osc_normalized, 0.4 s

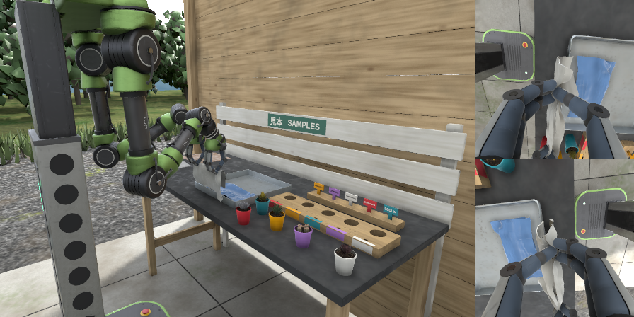R 431 -81 957, 0 0 -100, -100 0 0, 0, tips 0 -6 142, 12 6 144, -12 7 144. L 430 81 957, 0 0 -100, 100 0 0, 0, tips 0 6 142, 12 -5 144, -12 -5 144. Base. Camera -211 -1118 1320, 57 78 -25, 81 -59 -1

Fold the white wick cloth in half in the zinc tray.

[-0.073, 0.001, -0.076, 0.001, 0.001, 0.007, 1.00, 0.000, 0.000, 0.000, 0.000, 0.000, 0.000, 0.000, 0.000, 0.000, -0.074, -0.004, -0.074, 0.000, 0.000, 0.000, 1.00, 0.000, 0.000, 0.000, 0.000, 0.000, 0.000, 0.000, 0.000, 0.000, 0.000, 0.000, 0.000]
